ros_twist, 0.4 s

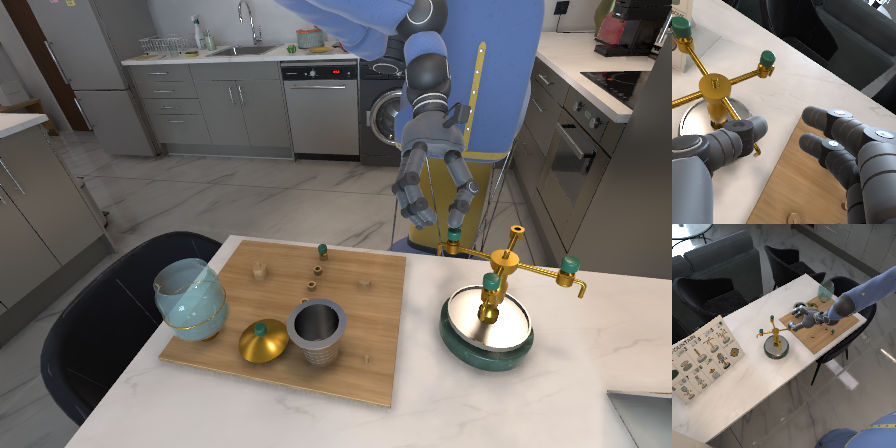R 793 59 1024, 71 27 -64, 55 -79 27, 33, tips 0 -28 176, 15 27 178, -15 27 178. Base. Camera 1258 102 1343, -72 -36 -59, -40 92 -7

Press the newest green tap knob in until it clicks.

twist: {linear: {x: -0.001, y: -0.005, z: -0.037}, angular: {x: 0.00, y: 0.00, z: 0.00}}
gripper: {position: 0.034}
thumb: {thumb_x: 0.000, thumb_y: 0.000, thumb_z: 0.000}
index: {index_x: 0.000, index_y: 0.000, index_z: 0.000}
middle: {middle_x: 0.000, middle_y: 0.000, middle_z: 0.000}
cmd_vel: {linear: {x: 0.000, y: 0.000}, angular: {z: 0.000}}
